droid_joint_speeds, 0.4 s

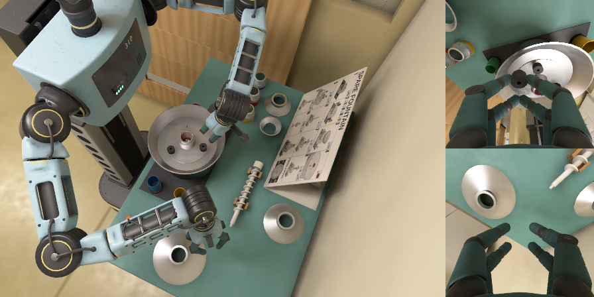R joints 54 54 -61 109 56 -95 4, 484 -271 170, 17 -17 -97, 72 70 1, 29, tips 18 -22 131, 19 23 131, -19 22 131, -19 -22 131. L joints 90 22 -98 102 -76 89 -26, 354 38 206, -29 8 -95, -26 -97 0, 19, tips 19 16 130, 19 -18 131, -19 -6 127, -19 6 127. Torso joints 738. Base. Camera 570 -400 1143, -16 38 -91, 91 42 1

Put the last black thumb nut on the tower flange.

[0.00, 0.00, 0.00, 0.00, 0.00, 0.00, 0.00, 0.74, 0.000, 0.000, 0.000, 0.000, 0.000, 0.000, 0.000, 0.000, 0.000, 0.000, 0.000, 0.000, -0.03, 0.09, -0.13, 0.75, -0.16, -0.11, 0.24, 0.97, 0.000, 0.000, 0.000, 0.000, 0.000, 0.000, 0.000, 0.000, 0.000, 0.000, 0.000, 0.000, -0.002, 0.000, 0.000, 0.000]
